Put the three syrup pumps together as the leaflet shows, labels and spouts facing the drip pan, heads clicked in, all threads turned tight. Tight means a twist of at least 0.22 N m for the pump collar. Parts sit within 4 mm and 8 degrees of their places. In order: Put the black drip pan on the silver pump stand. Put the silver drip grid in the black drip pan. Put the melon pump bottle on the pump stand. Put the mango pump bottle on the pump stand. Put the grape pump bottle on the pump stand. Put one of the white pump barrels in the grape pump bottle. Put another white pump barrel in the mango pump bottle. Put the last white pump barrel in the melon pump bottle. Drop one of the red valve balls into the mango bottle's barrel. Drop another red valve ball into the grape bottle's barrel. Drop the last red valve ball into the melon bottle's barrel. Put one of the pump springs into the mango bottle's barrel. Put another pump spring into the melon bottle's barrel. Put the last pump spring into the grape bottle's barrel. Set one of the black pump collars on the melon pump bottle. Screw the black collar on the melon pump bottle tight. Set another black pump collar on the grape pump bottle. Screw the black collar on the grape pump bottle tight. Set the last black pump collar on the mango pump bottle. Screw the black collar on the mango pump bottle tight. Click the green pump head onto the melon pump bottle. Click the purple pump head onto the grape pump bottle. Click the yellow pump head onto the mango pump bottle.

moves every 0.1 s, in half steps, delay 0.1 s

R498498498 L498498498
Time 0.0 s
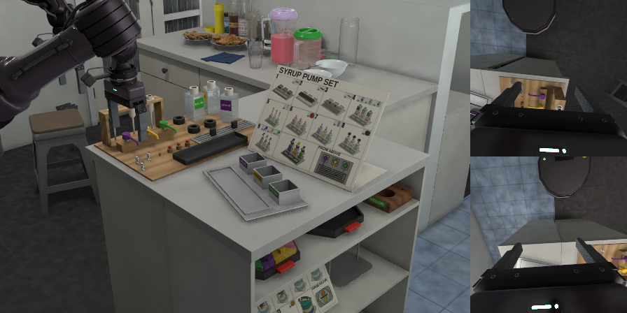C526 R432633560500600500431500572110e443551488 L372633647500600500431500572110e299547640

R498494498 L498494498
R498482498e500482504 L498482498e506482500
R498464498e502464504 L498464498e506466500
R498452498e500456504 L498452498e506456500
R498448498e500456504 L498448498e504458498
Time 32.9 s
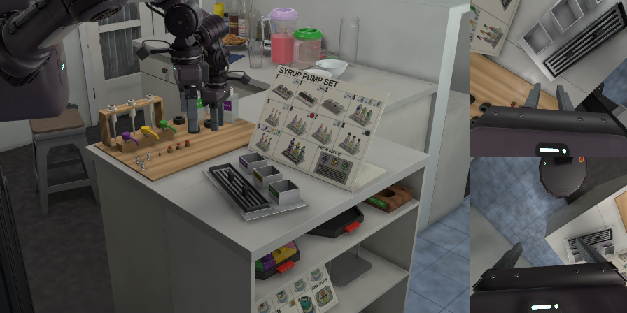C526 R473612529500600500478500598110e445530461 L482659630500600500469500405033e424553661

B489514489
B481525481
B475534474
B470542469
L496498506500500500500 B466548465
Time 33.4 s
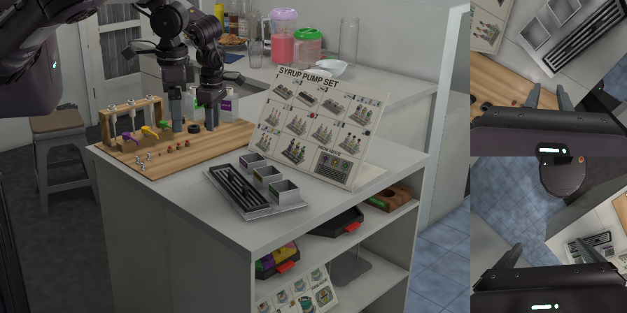C526 R460612531500600500484500599110e424530467 L476659632500600500463500407033e418553668

L500500502 B464550463
B464551462
B465549463
B467545465
B471539470
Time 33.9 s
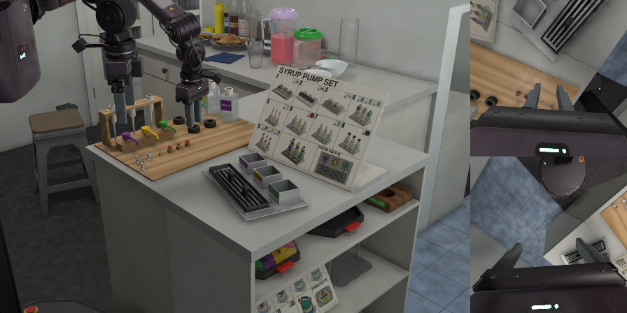C526 R431612542500600500498500600110e387531482 L461659639500600500450500413033e410553681

B477532476
B484523483
B491512490
hold
hold
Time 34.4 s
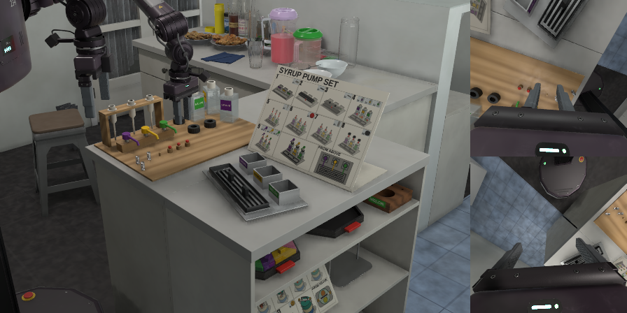C526 R418612549500600500505500600110e374531490 L455659644500600500444500417033e408553687

hold
hold
hold
hold
hold
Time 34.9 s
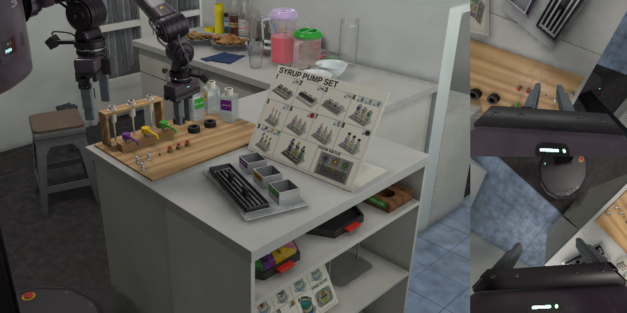C526 R418612547500600500505500600110e374530489 L455659642500600500445500417033e407553687

hold
hold
hold
L496498512500496500540e498514510
L495498530500488500540e492520524
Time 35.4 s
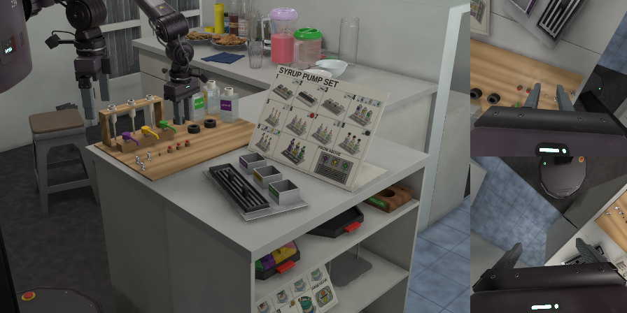C526 R419612547500600500505500600110e374531489 L455659643500600500445500417033e407554688

L497500556500478500540
L498500576500470500540
L496500594500464500540
L496498604500458500500
L496498610500456500500
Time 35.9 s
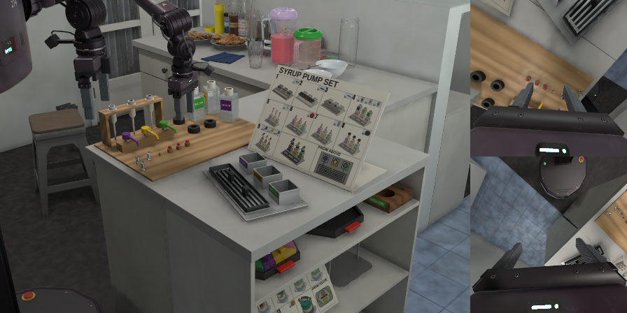C526 R419612547500600500505500600110e374531489 L455659662500600500468500405075e399556701

L498498610500456498500
L498498610500456498500
L498498610500456500500
L496500608502456500500e480506520
L496500608502456500500e484502514
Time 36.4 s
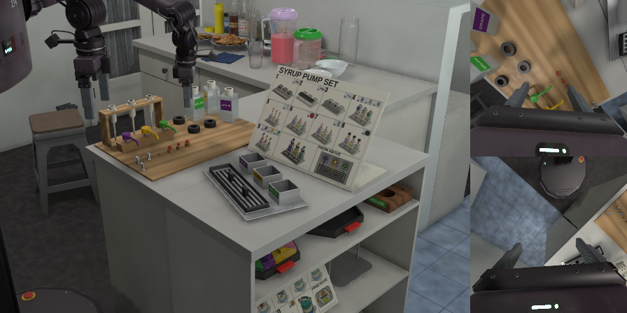C526 R418612548500600500505500600110e374530489 L455659692500600499510499401079e389559712

L498498608500456500500e486516514
L498496608500456500500e488524514
L496498610502454500500
L496500606502456500500
L496498594502462500500
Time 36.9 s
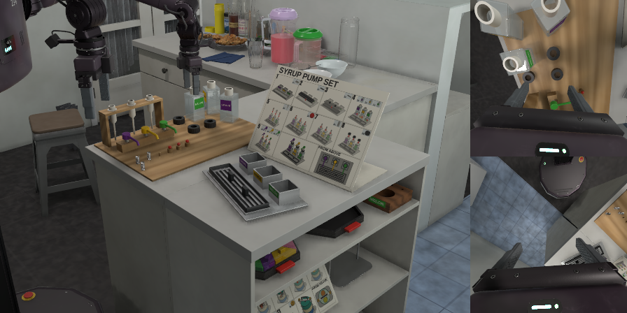C526 R419612548500600500505500600110e374530489 L455659723500600500551500414079e386563715

L496496580502468500500
L497498554500476498500
L497498530500486498500
L498496514502494500500
L498496504502498500500
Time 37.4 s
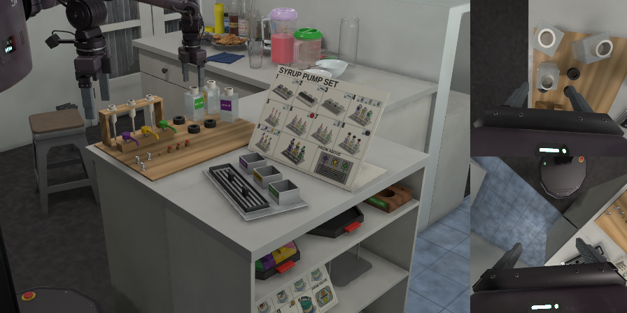C526 R419612548500600500505500600110e374530489 L455659739500600500569500428079e389566713

hold
L496498498
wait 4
L496496496
hold
L496496496
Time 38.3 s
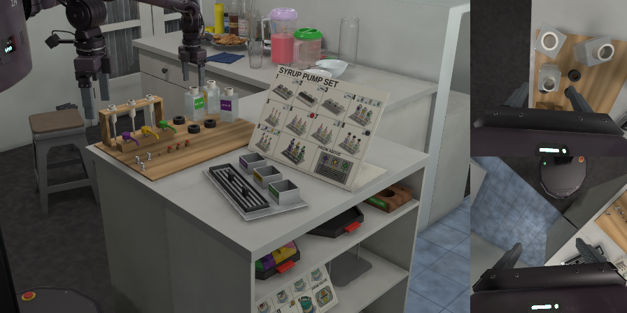C526 R419612548500600500505500600110e374530489 L455659740500600500570500428079e389565713

hold
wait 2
L496508496500502500500
L496522496
L496540496500504500500
L498554496500504500500
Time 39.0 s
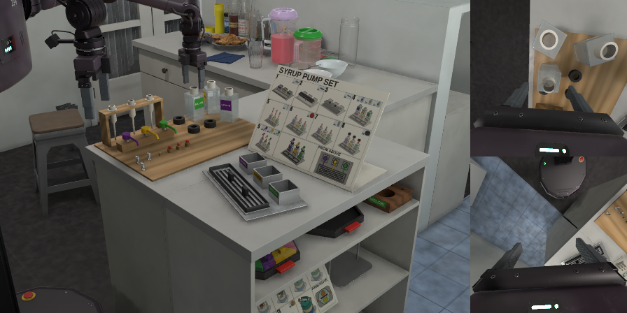C526 R418612548500600500505500600110e374530489 L455664739500600500568500427079e390568712

L498556496
L496546496
L496526498
L496510498
hold
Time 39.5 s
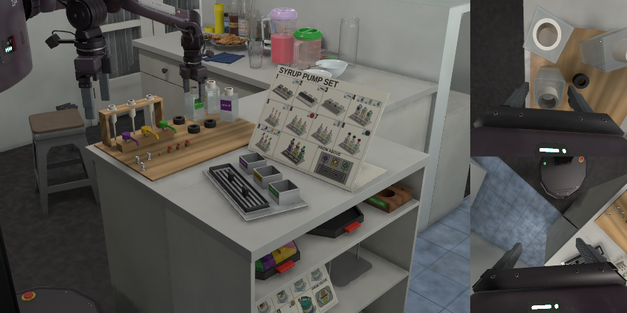C526 R419612548500600500505500600110e374530489 L455675739500600500568500426079e392574709

L498500496
hold
L496498498
hold
L496496498
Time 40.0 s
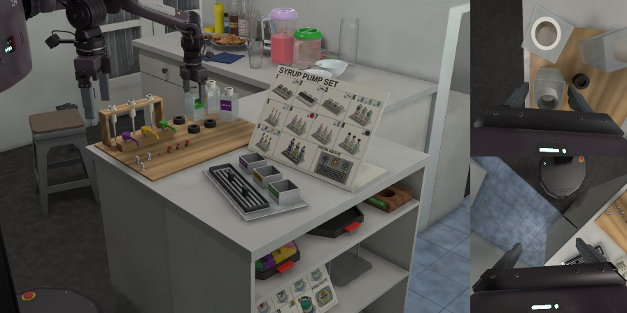C526 R419612548500600500505500600110e374530489 L455676739500600500568500426079e392574709

L496496498500500500460
L496496496500500500460
L496498496500500500460
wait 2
L496496498500500500460
L496496498500500500490
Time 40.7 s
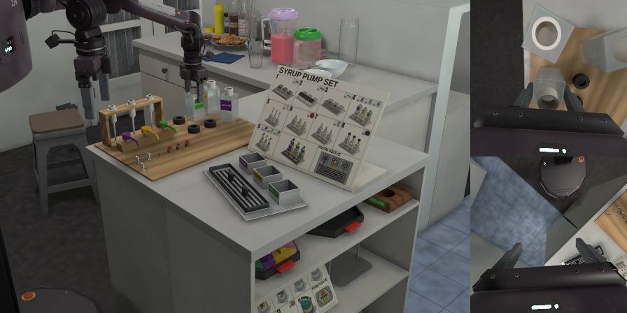C526 R419612548500600500505500600110e374530489 L455675739500600500568500426056e393575709

L496496498500500500490
L496496496500500500490
L496488496
L496478496
L496464496502502498500
L496452490502504498500
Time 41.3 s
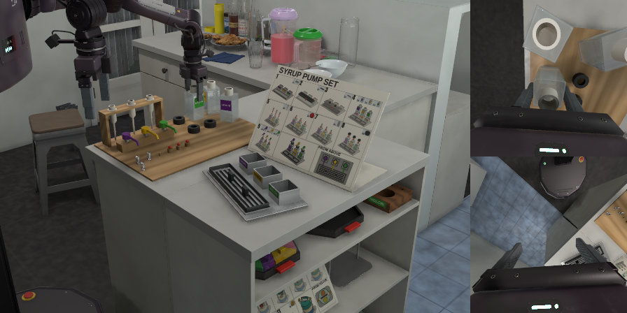C526 R419612548500600500505500600110e374530489 L455673739500600500568500426055e391572711

L493446472500508500500
L491452452498516502500
Re504500506 L487464428500526500500e480470516
L486474406500532500500e480476514
L484480394500536500500e486482510
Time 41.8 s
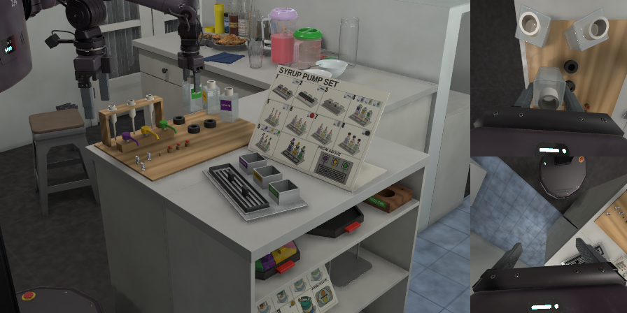C526 R419612548500600500505500600110e373530490 L453662726500600500555500416055e383563717

L482484390498538500500e500486498
L482486390498538502500
L482486390500538502500
L486484390500540500500
L484486392500538500500
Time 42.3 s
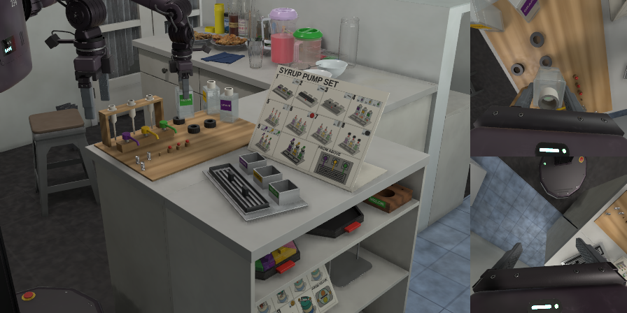C526 R419612548500600500505500600110e374530490 L449658697500600500522500402055e384560716

L484486400498534500500
L486488416498530500500
L489492440500522500500
L493494464500512500500
L496496484
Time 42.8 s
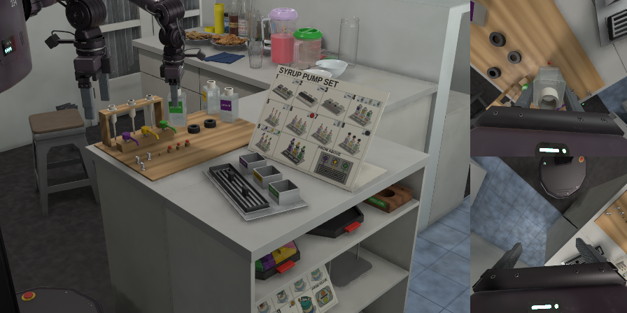C526 R419612547500600500505500600110e374530490 L446655675500600500494500400055e389559713

L498498494498502500500
hold
hold
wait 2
L498498500
hold
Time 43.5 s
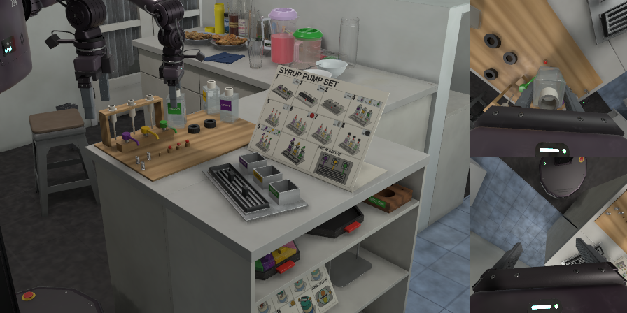C526 R419612548500600500505500600110e374530490 L446655674500600499493499400055e389559712

hold
L498498500
B504496497
B512488491
L500498496502500500500 B521480485
B529473479
L504498490 B535466474
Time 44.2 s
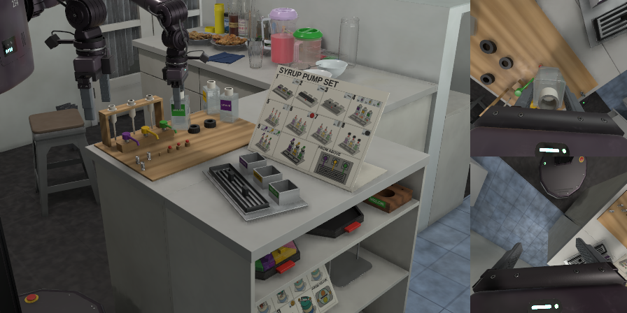C526 R422612539500600499508501600110e377530479 L454655664500600499490499401055e402559701

B540461470
B543458468
B544457467
B542457468
B540460469
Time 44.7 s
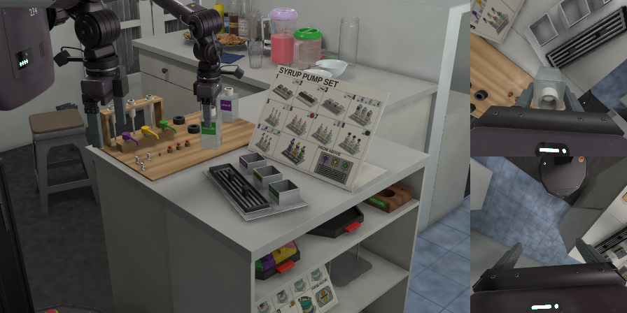C526 R436612502500600500520500598110e383530449 L482655623500600500478500402055e434559666

B537463472
B532469476
B525476481
B517484487
B509492494
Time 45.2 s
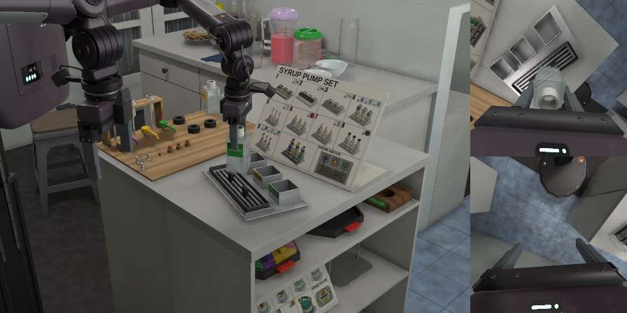C526 R443613473500600501529500596110e384530427 L500655589500600501469501405055e454559640

hold
hold
hold
hold
hold
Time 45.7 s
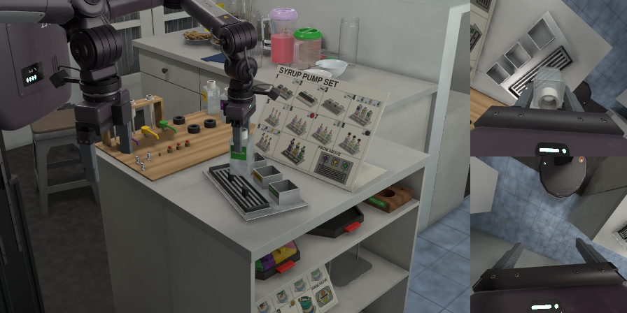C526 R442612473500600500530500596110e385530427 L500655589500600500469500405055e454559639

hold
hold
hold
hold
L500498500500502500500
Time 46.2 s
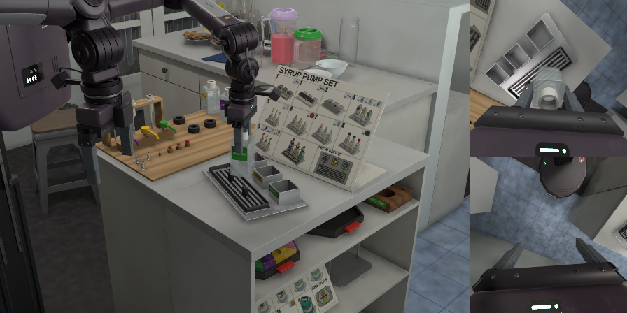C526 R443612472500600500530500596110e385530427 L501655588500600500469500405055e455559639

L512500500500512500500
L528504503500526500500
L554508507500548500500
L576510512500568500500
L586510512500576498500
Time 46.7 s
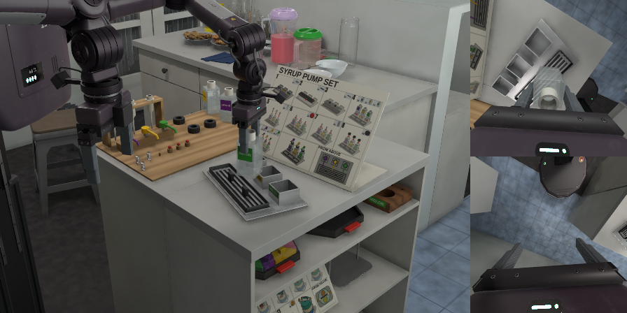C526 R443612472500600500530500596110e385530427 L510657589499600500444500417055e459559632

L584510512500576498500
L562506509500558498500
L538502505500536498500
L514500502500518498500e508514478
L500498502
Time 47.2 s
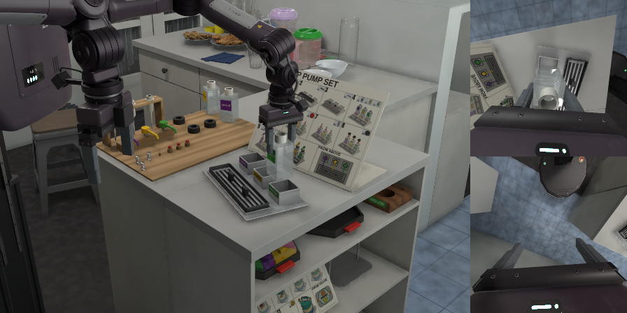C526 R443612472500600500530500596110e385531427 L528659591500600500410500457055e464560621

hold
L498496500500500500500
hold
hold
hold
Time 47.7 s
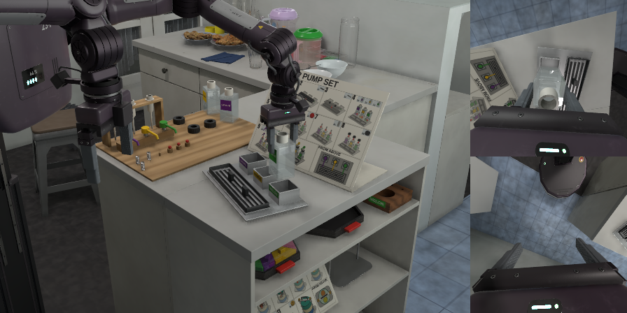C526 R443612472500600500530500596110e385531427 L528659591500600500409500458055e464561621

hold
hold
hold
L500500494
L502502488
L502508482
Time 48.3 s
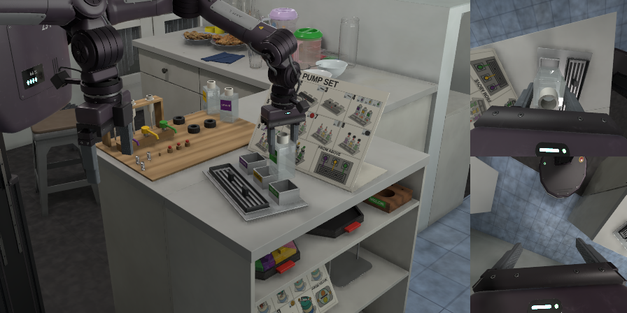C526 R443612472500600500530500596110e385531427 L528660590500600500409500458055e465561619

L504512480
L502514484
L500514494
L496516498
L496514500
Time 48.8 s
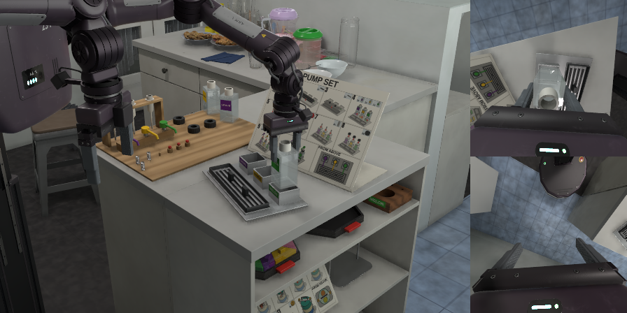C526 R443612472500600500530500596110e385531427 L529665587500600500409500458055e466564616

L498510502
L498506502
hold
hold
hold
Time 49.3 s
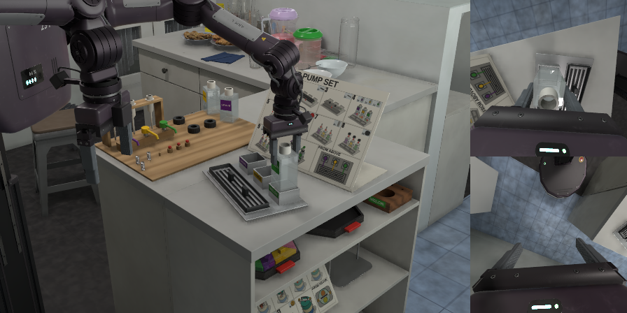C526 R443612472500600500530500596110e385531427 L529666587500600500409500458055e466565615

L496500502
L496496502
L498490502
L496486500
hold
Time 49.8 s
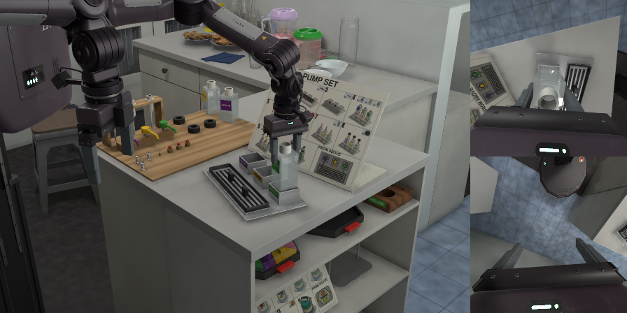C526 R443612472500600500530500596110e385531427 L529664587500600500409500458055e466564616

L496494500
hold
hold
hold
hold
hold
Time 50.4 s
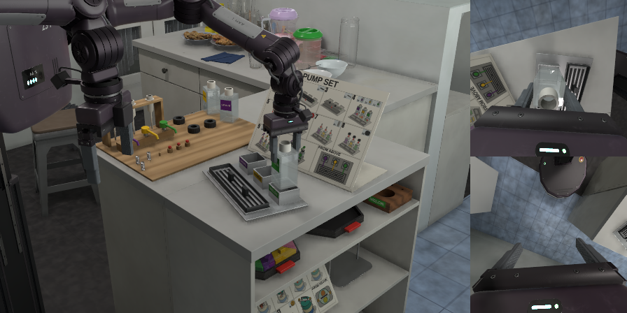C526 R443612472500600500530500596110e385531427 L529664587500600500409500458055e466564616

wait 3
L498500500
L496502500
L496502500500502500500
L496504500
L496508500
L496506500
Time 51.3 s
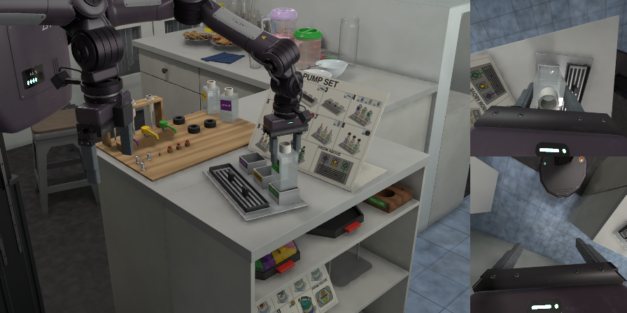C526 R443612472500600500530500596110e385531427 L529665587500600500409500458055e466565615

L498504500
hold
hold
hold
L496502502
L496496502
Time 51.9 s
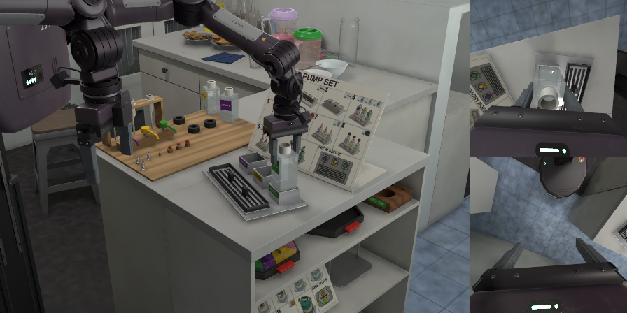C526 R443612472500600500530500596110e385531427 L529666587500600500409500458055e466565615

L496486504
L494476506
L490474512
L488474516500498500500
L488480518
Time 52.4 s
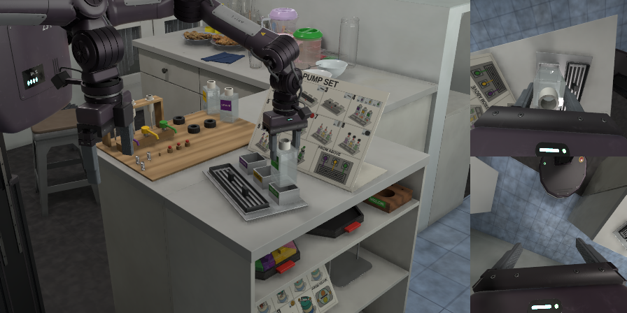C526 R443612472500600500530500596110e385531427 L528661589500600500409500458055e465562619

L492488512
L496494506
hold
L496498500
hold
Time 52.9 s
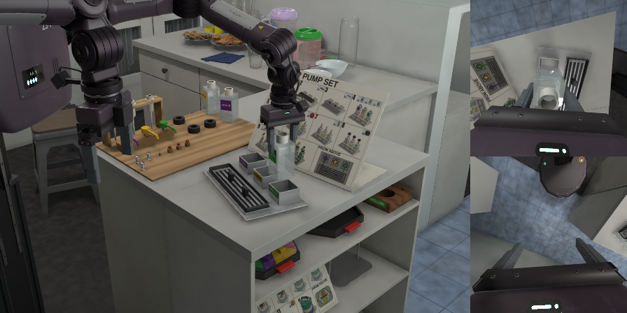C526 R443612472500600500530500596110e385531427 L527659591500600500409500458055e464561621

hold
hold
hold
hold
L498498500
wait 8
L500500494500502500500
L502502488
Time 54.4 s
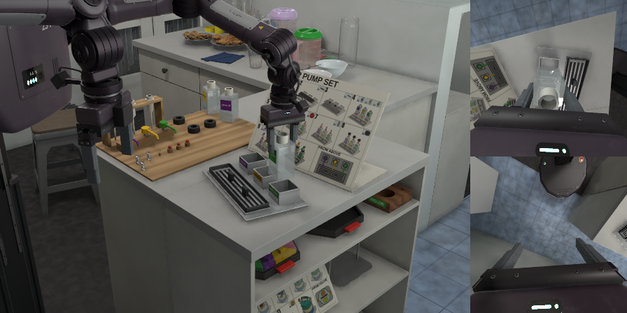C526 R443612472500600500530500596110e385531427 L527660591500600500409500458055e465561620

L504506482
L506510480
L502514486
L498516494
L498516498
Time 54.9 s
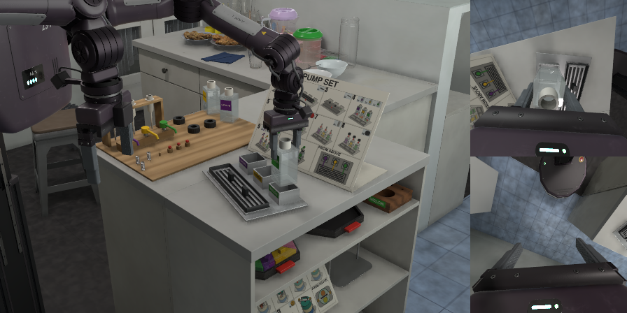C526 R443612472500600500530500596110e385531427 L529663587499600500409499458055e466564616

L498514500
L496510502
L496506502
hold
hold
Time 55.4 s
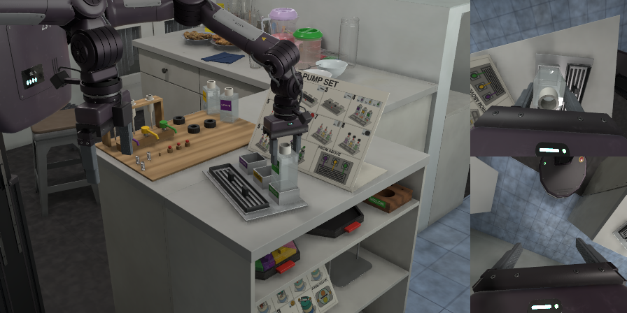C526 R443612472500600500530500596110e385531427 L529666587500600499409500458055e466565615

hold
L496500500
L496494500
L496490500
L496486502
hold
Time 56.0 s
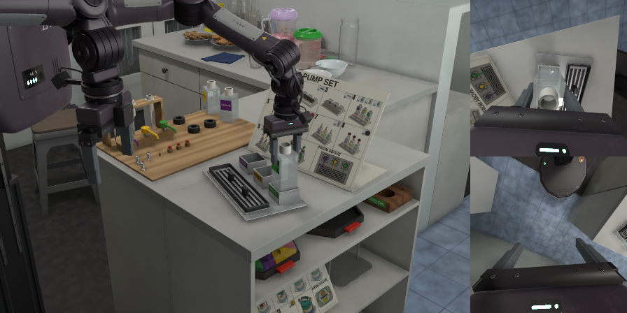C526 R443612472500600500530500596110e385531427 L529665587500600500409500458055e466564615

L496494500
hold
hold
hold
hold
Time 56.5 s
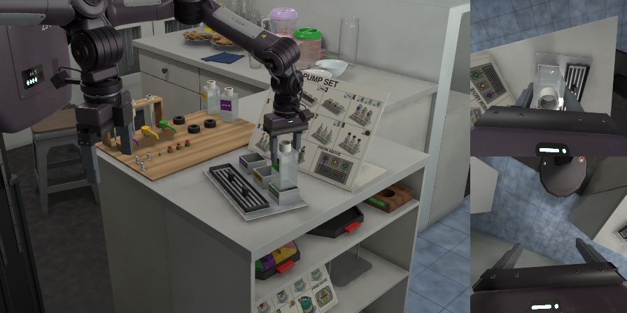C526 R443612472500600500530500596110e385531427 L529664587500600500409500458055e466564615

hold
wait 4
L496500500
L496504502
L496506502
L496506500
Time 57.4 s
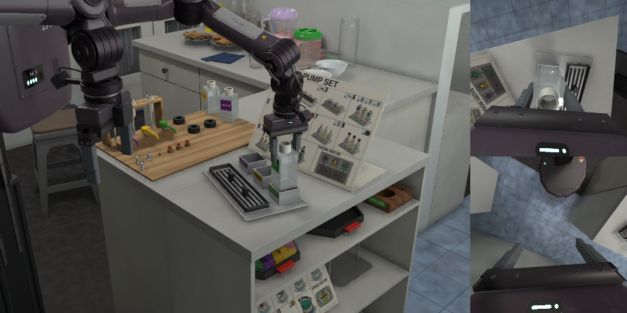C526 R443612472500600500530500596110e385531427 L529665587500600500409500458055e466565615

L498506498
L498504500
hold
hold
L498500500
L496496500
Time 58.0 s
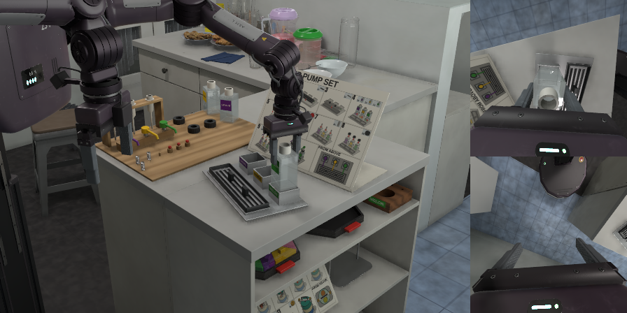C526 R443612472500600500530500596110e385531427 L529666587499600500409499458055e467565615

L496486502
L494476506
L490472512
L488474518
L490482518
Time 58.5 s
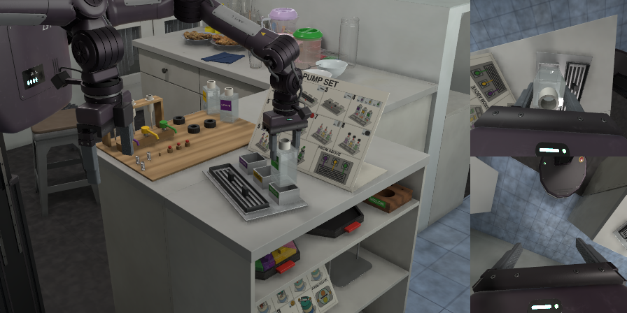C526 R443612472500600500530500596110e385531427 L528661589500600500409500458055e465562619

L492488512
hold
hold
L496498500
hold
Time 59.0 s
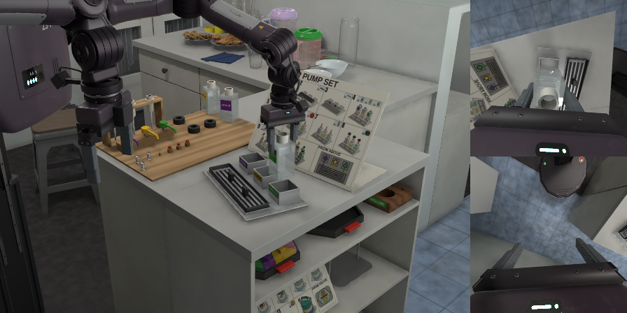C526 R443612472500600500530500596110e385531427 L527659591500600500409500458055e464561621

hold
hold
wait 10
L500500496
L502502490
L504508482
